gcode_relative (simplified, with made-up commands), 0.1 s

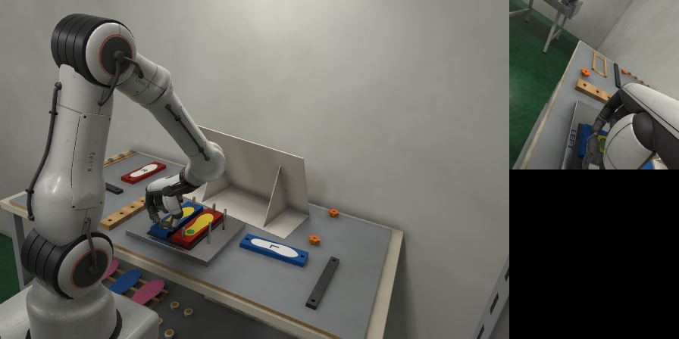R 455 93 59, 2 5 -100, 25 97 5, 0, tips 24 51 154, 26 79 156, 9 64 89, -14 60 80, -31 59 73. Base. Camera -344 -496 683, 85 34 -39, 42 -90 11

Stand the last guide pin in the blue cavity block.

G91 G1 X0.0 Y0.0 Z0.0 A0.0 B0.0 C0.0 S2.4
M100 (thumb) -0.1 -1.7 0.1
M100 (index) -0.5 1.7 0.1
